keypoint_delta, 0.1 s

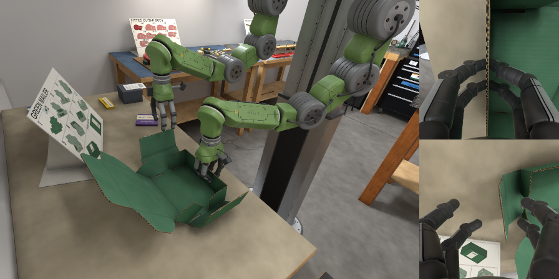R -137 444 776, 0 100 1, 51 1 -86, 90, tips 18 -52 148, 18 55 146, -18 54 146, -18 -20 146. L 48 563 612, 3 100 2, -77 4 -63, 0, tips 18 4 146, 18 -8 145, -18 -7 145, -18 5 144. Base. Camera 611, 5 56 83, 100 -9 0

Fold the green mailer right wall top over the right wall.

R522497454499501482504499512t500503498i500488500m500487500r500499500 L501506500500499501500499501t500470480i500544463m500541468r500463472 B500500500
